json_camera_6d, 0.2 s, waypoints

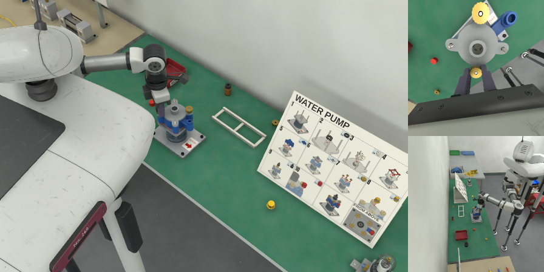R -144 -85 1485, -1 62 78, 35 73 -58, 23. Base. Camera 1250, -1 -62 -78
{"arm": {"position": [-0.144, -0.085, 1.485], "rotation": [0.935, -0.273, 0.225, 0.353, 0.732, -0.582], "gripper": 0.023}, "base": [0.000, 0.000, 0.000]}

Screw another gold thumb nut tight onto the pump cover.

{"arm": {"position": [-0.143, -0.086, 1.484], "rotation": [0.936, -0.277, 0.218, 0.352, 0.730, -0.586], "gripper": 0.035}, "base": [0.000, 0.000, 0.000]}
